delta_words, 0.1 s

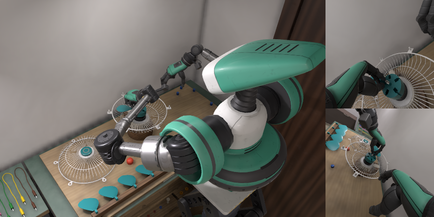R 90 926 1215, -1 100 -1, -99 -1 -17, 78, tips 15 0 124, 23 93 125, 6 93 125, -10 40 65, -22 39 59. L -100 965 1089, -13 98 12, 61 18 -77, 0, tips 15 -40 124, 26 -54 126, 6 -52 124, -10 -43 56, -22 -42 51. Base. Camera 1159, 2 67 75, 100 -4 0

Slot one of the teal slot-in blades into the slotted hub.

R right 0 open 1t500500500m500500500r500500499l500500500 L left 1 down 3 away 1 tipnear 2 cw 1 tipright 1t505489496i495514494m500500500r500500500l501501501 B500500500
